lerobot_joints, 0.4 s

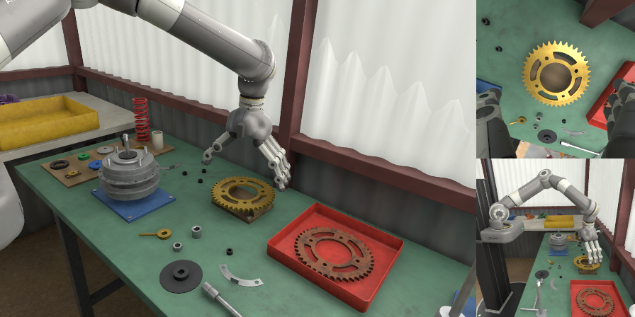R joints -32 56 -59 92 32 77 -1, 646 -62 854, -2 3 -100, 45 -89 -4, 152, tips 0 -110 164, 30 108 167, 0 108 166, -30 108 167. Torso joints 705. Base. Camera 140 -581 1243, 61 66 -44, 75 -66 5
{"j1.pos": -31.7, "j2.pos": 56.3, "j3.pos": -58.7, "j4.pos": 92.4, "j5.pos": 32.1, "j6.pos": 76.8, "j7.pos": -0.7, "grip.pos": 100, "thumb_x.pos": 0.0, "thumb_y.pos": -110.0, "thumb_z.pos": 164.2, "index_x.pos": 30.3, "index_y.pos": 108.3, "index_z.pos": 166.7, "middle_x.pos": 0.0, "middle_y.pos": 107.9, "middle_z.pos": 166.3, "ring_x.pos": -30.3, "ring_y.pos": 107.7, "ring_z.pos": 166.7, "t1.pos": 705.1, "forward.pos": 0.0, "left.pos": 0.0, "turn_left.pos": 0.0}

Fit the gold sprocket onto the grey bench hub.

{"j1.pos": -34.0, "j2.pos": 59.5, "j3.pos": -58.7, "j4.pos": 94.1, "j5.pos": 37.5, "j6.pos": 74.5, "j7.pos": 3.4, "grip.pos": 100, "thumb_x.pos": 0.0, "thumb_y.pos": -110.5, "thumb_z.pos": 164.1, "index_x.pos": 30.3, "index_y.pos": 108.1, "index_z.pos": 166.1, "middle_x.pos": 0.0, "middle_y.pos": 107.9, "middle_z.pos": 166.2, "ring_x.pos": -30.3, "ring_y.pos": 107.7, "ring_z.pos": 166.6, "t1.pos": 703.6, "forward.pos": -0.1, "left.pos": 0.0, "turn_left.pos": 0.0}
